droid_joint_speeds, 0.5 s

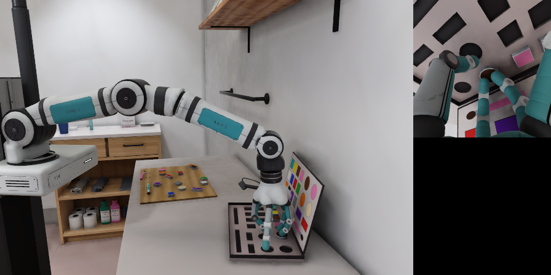R joints 2 69 45 0 62 -6, 807 -28 35, 7 0 -100, 100 6 7, 30, tips 0 -21 147, 113 -36 129, 12 21 149, -11 21 149, -113 -37 129. Torso joints 662. Base. Camera 717 -851 474, -12 97 -20, 99 12 -2

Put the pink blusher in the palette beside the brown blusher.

[-0.14, -0.42, 0.67, -0.01, -0.24, 0.28, 0.62, 0.000, -0.034, 0.002, 0.000, 0.000, 0.000, 0.020, 0.015, -0.006, -0.020, 0.014, -0.006, 0.000, 0.000, 0.000, 0.002, 0.000, 0.000, 0.000]
